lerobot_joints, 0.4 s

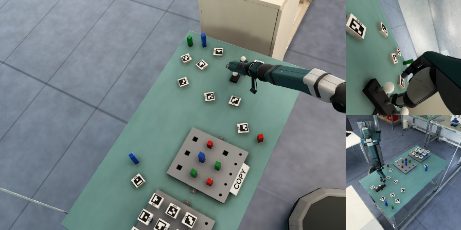R joints -16 79 47 -2 -30, 856 218 82, 45 -19 -87, 74 63 24, 29, tips 15 17 124, 15 77 125, 6 44 74. Torso joints 755. Base. Camera 120 678 1322, 47 -7 -88, -40 -90 -15
{"j1.pos": -15.6, "j2.pos": 78.7, "j3.pos": 46.8, "j4.pos": -2.0, "j5.pos": -30.3, "grip.pos": 30, "thumb_x.pos": 15.3, "thumb_y.pos": 16.5, "thumb_z.pos": 124.3, "index_x.pos": 14.8, "index_y.pos": 76.7, "index_z.pos": 125.5, "middle_x.pos": 6.4, "middle_y.pos": 43.8, "middle_z.pos": 74.3, "t1.pos": 754.9, "forward.pos": 0.0, "left.pos": 0.0, "turn_left.pos": 0.0}

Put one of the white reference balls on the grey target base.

{"j1.pos": -15.5, "j2.pos": 82.6, "j3.pos": 42.7, "j4.pos": -1.4, "j5.pos": -30.8, "grip.pos": 18, "thumb_x.pos": 14.7, "thumb_y.pos": 24.1, "thumb_z.pos": 124.3, "index_x.pos": 14.9, "index_y.pos": 66.9, "index_z.pos": 125.5, "middle_x.pos": 6.4, "middle_y.pos": 43.1, "middle_z.pos": 73.7, "t1.pos": 754.9, "forward.pos": 0.0, "left.pos": 0.0, "turn_left.pos": 0.0}
